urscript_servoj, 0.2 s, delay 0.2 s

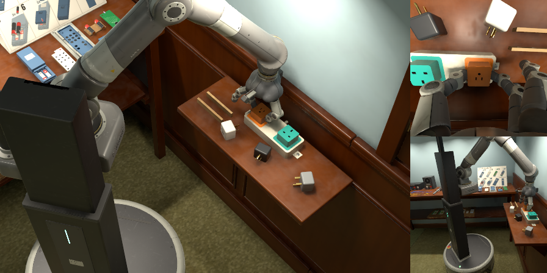R joints 58 39 -2 99 -8 49 -129, 358 -483 64, 3 2 -100, 60 80 3, 42, tips 0 -33 175, 30 95 176, 0 32 178, -30 94 176. Torso joints 766. Base. Camera -958 -581 1652, 59 13 -80, 22 -98 1
servoj([1.0145, 0.6832, -0.0267, 1.7252, -0.1472, 0.8581, -2.2488])
rq_move(184)
set_thumb([0.000, -0.033, 0.175])
set_index([0.030, 0.095, 0.176])
set_middle([0.000, 0.032, 0.178])
set_ring([-0.030, 0.094, 0.176])
set_torso([0.766])
set_base([0.000, 0.000, 0.0000])

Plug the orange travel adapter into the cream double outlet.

servoj([1.0124, 0.6817, -0.0269, 1.7240, -0.1485, 0.8601, -2.2479])
rq_move(177)
set_thumb([0.000, -0.036, 0.175])
set_index([0.030, 0.096, 0.176])
set_middle([0.000, 0.035, 0.178])
set_ring([-0.030, 0.095, 0.176])
set_base([0.000, 0.000, 0.0004])
